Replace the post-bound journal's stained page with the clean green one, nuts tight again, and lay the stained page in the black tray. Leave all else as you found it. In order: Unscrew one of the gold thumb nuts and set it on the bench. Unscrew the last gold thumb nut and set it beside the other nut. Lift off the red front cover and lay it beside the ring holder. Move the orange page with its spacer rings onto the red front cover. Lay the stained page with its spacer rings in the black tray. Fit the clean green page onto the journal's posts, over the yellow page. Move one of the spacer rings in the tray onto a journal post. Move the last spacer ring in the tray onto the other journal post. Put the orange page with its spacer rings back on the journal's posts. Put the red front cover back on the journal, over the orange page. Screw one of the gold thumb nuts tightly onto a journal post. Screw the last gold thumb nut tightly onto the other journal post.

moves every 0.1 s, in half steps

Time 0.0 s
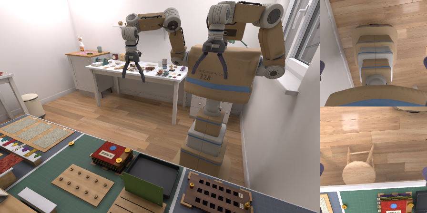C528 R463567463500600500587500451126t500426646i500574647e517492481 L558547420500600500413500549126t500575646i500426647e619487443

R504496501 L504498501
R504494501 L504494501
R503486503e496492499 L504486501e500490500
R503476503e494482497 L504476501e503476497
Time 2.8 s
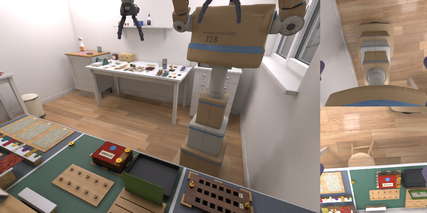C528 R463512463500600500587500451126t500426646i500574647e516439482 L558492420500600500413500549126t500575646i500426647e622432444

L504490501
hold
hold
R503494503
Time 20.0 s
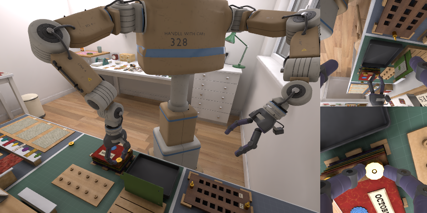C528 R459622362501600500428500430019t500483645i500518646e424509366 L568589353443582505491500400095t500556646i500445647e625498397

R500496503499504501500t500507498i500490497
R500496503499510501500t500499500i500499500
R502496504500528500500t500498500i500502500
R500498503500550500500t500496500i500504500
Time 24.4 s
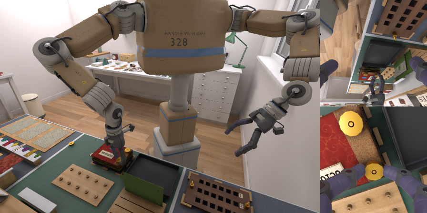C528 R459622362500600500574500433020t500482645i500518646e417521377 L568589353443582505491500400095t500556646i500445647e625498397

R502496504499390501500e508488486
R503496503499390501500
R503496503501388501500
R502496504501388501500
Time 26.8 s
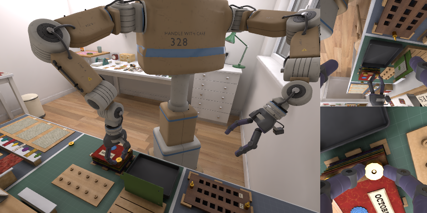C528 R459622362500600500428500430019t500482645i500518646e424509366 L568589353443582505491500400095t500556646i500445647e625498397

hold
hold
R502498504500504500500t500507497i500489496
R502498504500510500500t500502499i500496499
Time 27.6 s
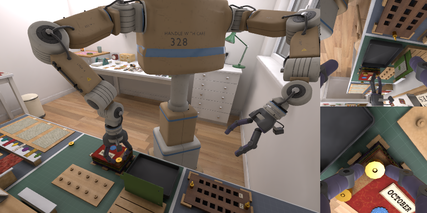C528 R459622362501600500404501471028t500478645i500523647e422510367 L568589353443582505491500400095t500556646i500445647e625498397

R501498501499610501500
R501498501499612501500
R501496501499612499500t500499501e497508506
R500496503499610499500
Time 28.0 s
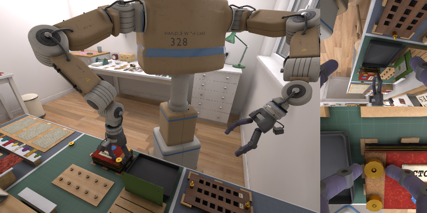C528 R459622362500600499415501553030t500477646i500524647e421513369 L568589353443582505491500400095t500556646i500445647e624498397

R500498503500610500500
R501498501500610500500t500499500
R501496501500612500500
R500496503500612500500
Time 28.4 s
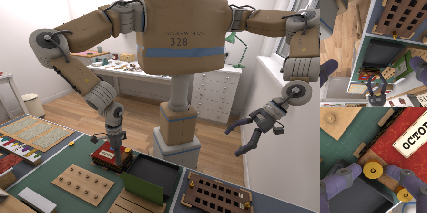C528 R459622362500600499473501596031t500476646i500524647e419515371 L568589353443582505491500400095t500556646i500445647e624498397

R500498503500610500500e501506501
R501498501500612500500
R503496503500612500500
R502496504500610500500
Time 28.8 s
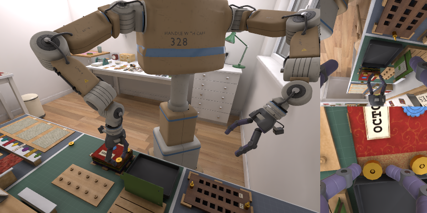C528 R459622362500600500561500579032t500476646i500524647e419517373 L568589353443582505491500400095t500556646i500445647e624498397

R500496503499614499500
R501496501499614499500
R503498503500610500500e503506500
R500498503500610500500
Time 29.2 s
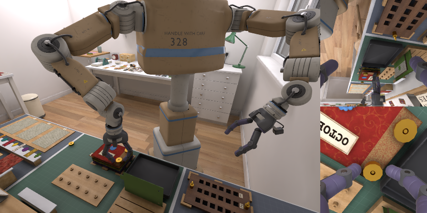C528 R459622362500600500600500507032t500476646i500524647e418519374 L568589353443582505491500400095t500556646i500445647e624498397

R501496501500610500500
R501496501500612500500
R501496501500612500500
R500498503500612500500
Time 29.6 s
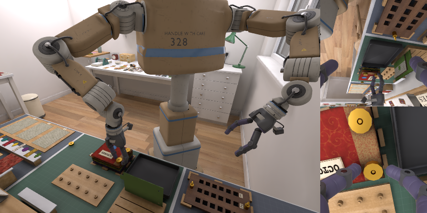C528 R459622362500600500571500430032t500476646i500524647e417521376 L568589353443582505491500400095t500556646i500445647e624498397

R500498503500614500500e500506503
R500496503499608499500
R501496501499596499500
R502498504500580500500
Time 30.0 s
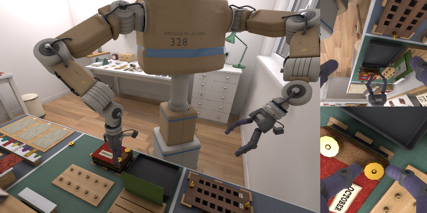C528 R459622362500600500502500400032t500476646i500524647e416522378 L568589353443582505491500400095t500556646i500445647e625498397

R502498504500546500500
hold
hold
Rt500505500i500494500
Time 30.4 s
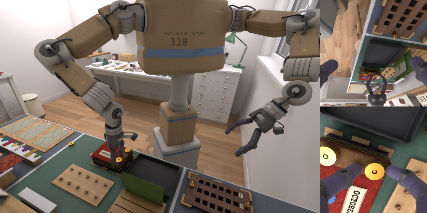C528 R459622362500600500489500401032t500476646i500524647e416523378 L568589353443582505491500400095t500556646i500445647e625498397

R503496503500496500500
R501496501499490501500t500505500
R500496503499484501500t500505500i500499500
R502498504500468500500t500503499i500494498
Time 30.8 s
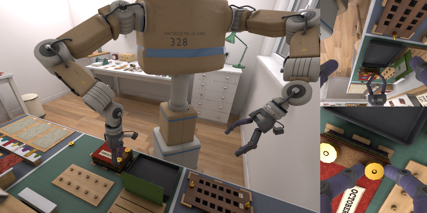C528 R459622362500600500499500400022t500482646i500520647e416523378 L568589353443582505491500400095t500556646i500445647e625498397

R502498504500446500500t500506498i500488496
R501496501500420500500t500509496i500482493
R501496501501398501500e508490486
R502496504501390501500t500510496i500482493
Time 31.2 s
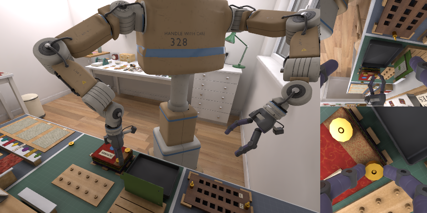C528 R459622362500600500559500419019t500482646i500518646e417521377 L568589353443582505491500400095t500556646i500445647e625498397

R502496504500388500500
R502496504500388500500i500483494
R502496504499388501500
R503496503499390501500e508488486
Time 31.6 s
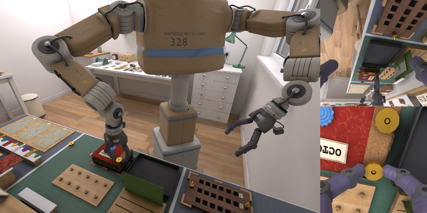C528 R459622362499600499599501489019t500482646i500518646e417520375 L568589353443582505491500400095t500556646i500445647e625498397

R503496503500390500500
R502496504501390501500
R502496504501388501500
R502496504500388500500
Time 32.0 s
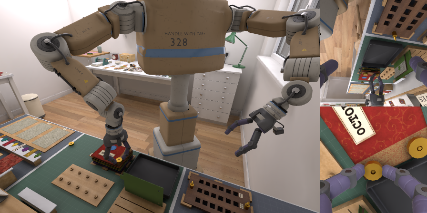C528 R459622362499600500581501558019t500481646i500517646e418518373 L568589353443582505491500400095t500556646i500445647e625498397

R502496504500388500500
R502496504500388500500e508488488
R502496504500388500500
R502496504499390501500
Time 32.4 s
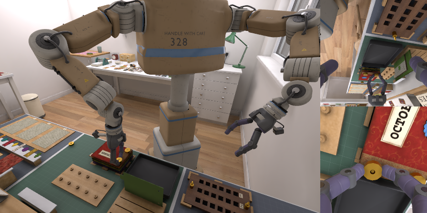C528 R459622362500600499512501599019t500481646i500517646e419516372 L568589353443582505491500400095t500556646i500445647e625498397

R502496504499388501500
R503496503500388500500i500486495
R503496503501388501500
R502496504500390500500e514488485
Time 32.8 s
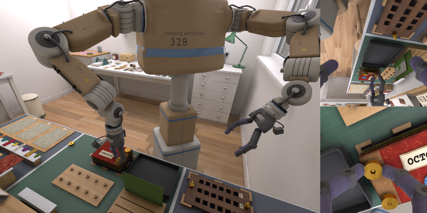C528 R459622362500600499427500568019t500481646i500517646e420514370 L568589353443582505491500400095t500556646i500445647e625498397

R502496504500390500500
R502496504500388500500
R502498504500390500500
R502498504500388500500
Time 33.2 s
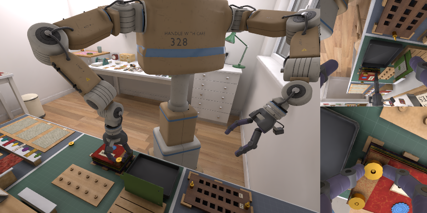C528 R459622362501600499400500492019t500482646i500517647e421511368 L568589353443582505491500400095t500556646i500445647e625498397

R503496506500390500500
R503496506499402501500
R500496506499422501500
R500498506501454501500i500484493e512494490
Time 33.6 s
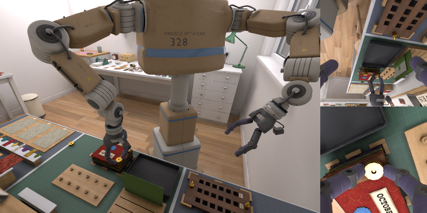C528 R459622362500600499426500432019t500482646i500518647e423510367 L568589353443582505491500400095t500556646i500445647e625498397

R500498506501484501500
R502496504
hold
R502496504500502500500t500508498i500487496
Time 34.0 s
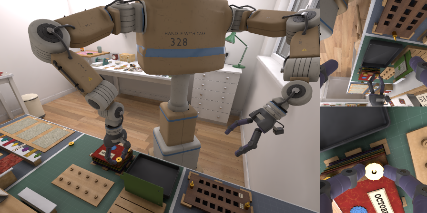C528 R459622362500600500429500430019t500482645i500518646e424509366 L568589353443582505491500400095t500556646i500445647e625498397

R502496504500504500500t500503499i500496499
R502496504500512500500t500499500i500501500
R502498504500530500500t500496500i500503500
R500498503500550500500t500495500i500504500
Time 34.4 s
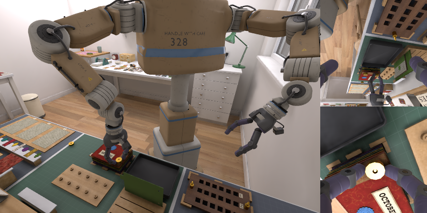C528 R459622362500600500418500443025t500480646i500521647e423510366 L568589353443582505491500400095t500556646i500445647e625498397

R500496503499576499500
R501496501499600499500
R501496501500610500500t500499500
R500498503500612500500t500499500e500508503
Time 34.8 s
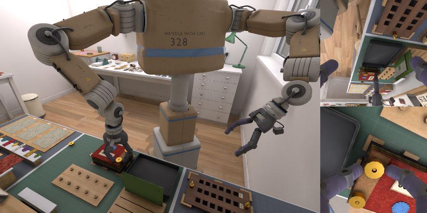C528 R459622362500600500401500513030t500477646i500524647e421512369 L568589353443582505491500400095t500556646i500445647e625498397

R500498503500614500500
R501496501500612500500t500499500
R501496501499612499500
R500498503499610499500
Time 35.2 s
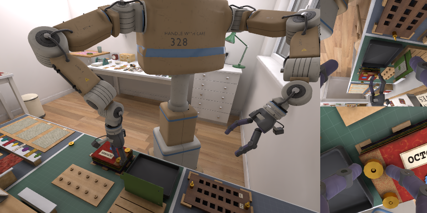C528 R459622362500600499444501583031t500476646i500524647e420514370 L568589353443582505491500400095t500556646i500445647e625498397

R500498503500612500500
R501496501500612500500
R503496503500610500500e503506500
R503496503500610500500
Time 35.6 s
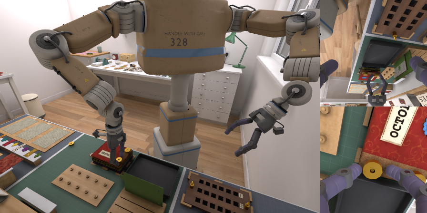C528 R459622362500600499524501597031t500476646i500524647e419516372 L568589353443582505491500400095t500556646i500445647e625498397

R500498503500612500500
R500498503500614500500
R500496503500610500500
R501496501500612500500
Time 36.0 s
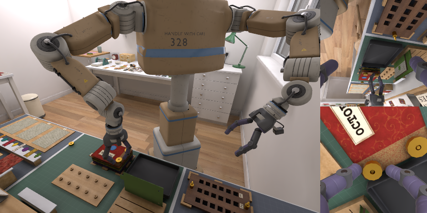C528 R459622362500600500583501556031t500476646i500524647e418518374 L568589353443582505491500400095t500556646i500445647e625498397

R501498501500614500500e501506501
R503498503499612499500
R503496503499610499500
R500496503500612500500
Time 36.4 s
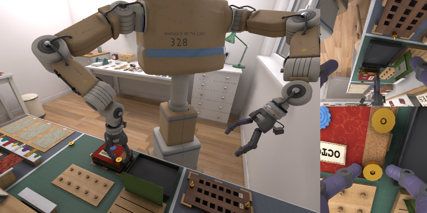C528 R459622362500600500594500465031t500476646i500524647e417520375 L568589353443582505491500400095t500556646i500445647e625498397

R500496503500612500500
R501498501500612500500
R500498503500610500500e501504501
R503496503499610499500
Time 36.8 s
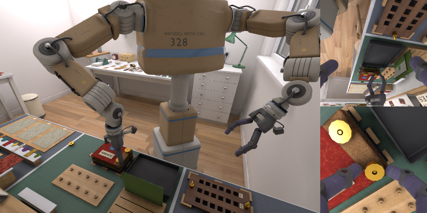C528 R459622362500600500546500411031t500476646i500524647e417521377 L568589353443582505491500400095t500556646i500445647e625498397

R501496501499598499500
R500496503500582500500
R500496503500546500500
hold
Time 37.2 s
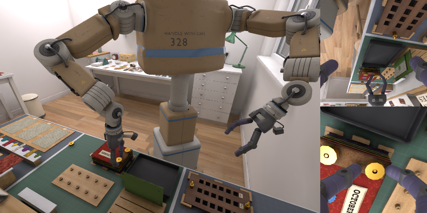C528 R459622362500600500489500401031t500476646i500524647e416522378 L568589353443582505491500400095t500556646i500445647e625498397

hold
Rt500504500i500494499
R503498503500496500500
R503498503500492500500t500504500i500494499
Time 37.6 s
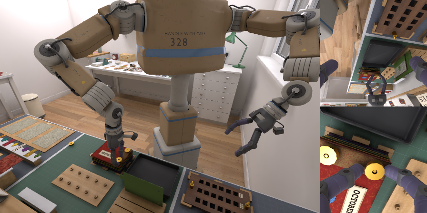C528 R459622362500600500491500400024t500479646i500520647e416522378 L568589353443582505491500400095t500556646i500445647e625498397

R501496501500484500500t500504500i500499500
R500496503499466501500t500501500i500498499
R502496504499446501500t500503499i500493498
R503496503500420500500t500507497i500486495
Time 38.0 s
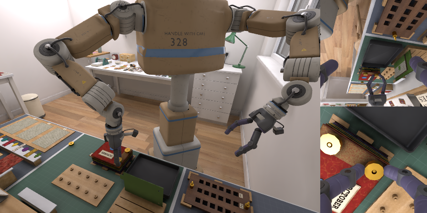C528 R459622362500600500515500401023t500481646i500520647e417522378 L568589353443582505491500400095t500556646i500445647e625498397

R502498504500400500500t500510496i500483494
R500496503500392500500e507488487
R500496503501392501500i500484494
R500496503500390503500
